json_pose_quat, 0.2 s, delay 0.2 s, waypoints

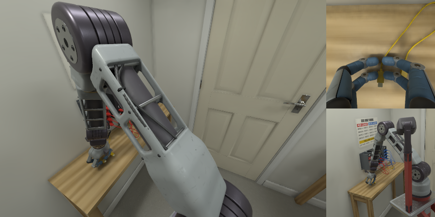R 812 132 840, 27 13 -95, 41 -91 0, 6, tips 18 -11 131, 18 11 130, -18 13 131, -18 -13 131. Base. Camera 276 132 1414, 65 -56 -51, -65 -76 0
{"arm": {"position": [0.812, 0.132, 0.840], "rotation": [0.034, -0.966, -0.210, -0.148], "gripper": 0.006, "thumb": [0.018, -0.011, 0.131], "index": [0.018, 0.011, 0.130], "middle": [-0.018, 0.013, 0.131], "ring": [-0.018, -0.013, 0.131]}, "base": [0.000, 0.000, 0.000]}

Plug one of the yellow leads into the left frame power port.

{"arm": {"position": [0.809, 0.131, 0.834], "rotation": [0.021, -0.977, -0.185, -0.106], "index": [0.018, 0.011, 0.131], "middle": [-0.018, 0.003, 0.125], "ring": [-0.018, -0.003, 0.126]}}
